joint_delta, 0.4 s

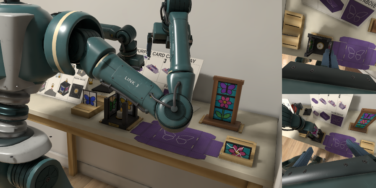R joints -8 62 58 132 -80 104 2, 318 -373 1166, 56 31 -77, 48 -87 -1, 110. L joints 91 -18 -92 70 -106 88 89, 428 -184 1005, 30 1 -95, 1 -100 -1, 3. Torso joints 436. Base. Camera -538 -705 1352, 84 41 -35, 46 -89 5

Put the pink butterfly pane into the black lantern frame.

L491499492498494491497497 B500500500
